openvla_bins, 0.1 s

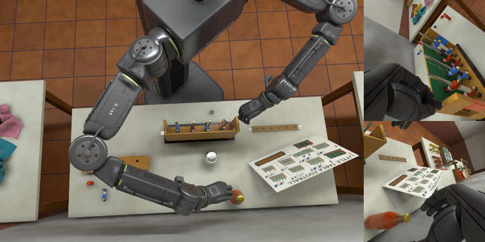R 119 252 925, 16 49 86, 88 -46 10, 50, tips 13 8 104, 18 71 105, 4 71 105, -11 71 102, -23 73 91. L 252 -18 1075, 1 47 88, 96 -27 13, 4, tips 12 -31 104, 19 -50 107, 4 -45 104, -11 -41 102, -24 -43 92. Base. Camera 1946, 0 -21 -98

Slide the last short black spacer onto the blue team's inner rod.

128 128 128 128 128 128 160 128 128 128 128 128 128 128 128 128 128 128 128 128 128 128 111 128 122 128 129 136 0 128 128 128 128 128 128 128 128 128 128 128 128 128 128 128 128 128 128
